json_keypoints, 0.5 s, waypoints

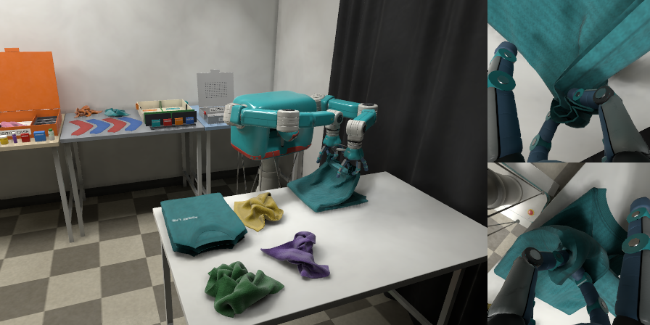R 340 118 956, 1 8 -100, 98 -19 0, 2, tips 0 -9 120, 84 0 118, 0 7 119, -75 0 122. L 510 81 955, 2 9 -100, -98 20 0, 1, tips 0 8 120, 76 0 122, 0 -7 119, -76 0 122. Base. Camera 1490 -1160 1615, -77 51 -39, 54 84 3
{"right": {"points": [338.2, 108.2, 1075.3, 329.0, 120.4, 955.7, 351.0, 116.3, 955.7], "thumb": [0.0, -8.5, 120.0], "index": [84.1, 0.0, 118.1], "middle": [0.0, 7.3, 119.1], "ring": [-75.4, 0.0, 122.1]}, "left": {"points": [507.8, 70.9, 1074.3, 499.8, 83.2, 954.7, 520.3, 79.0, 954.7], "thumb": [0.0, 7.6, 120.5], "index": [75.6, 0.0, 122.1], "middle": [0.0, -6.7, 119.2], "ring": [-75.9, 0.0, 121.9]}, "base": [0.0, 0.0, 0.000]}

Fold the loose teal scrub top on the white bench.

{"right": {"points": [343.8, 134.6, 1019.5, 335.9, 147.3, 900.0, 355.5, 143.6, 900.0], "thumb": [0.0, 8.4, 107.9], "index": [83.9, 0.0, 118.2], "middle": [0.0, -15.3, 101.3], "ring": [-76.1, 0.0, 121.6]}, "left": {"points": [513.4, 97.7, 1017.8, 505.7, 110.3, 898.3, 525.3, 106.4, 898.3], "thumb": [0.0, -10.0, 107.6], "index": [75.3, 0.0, 122.2], "middle": [0.0, 17.5, 100.0], "ring": [-75.5, 0.0, 122.1]}, "base": [-0.8, -0.1, 0.001]}
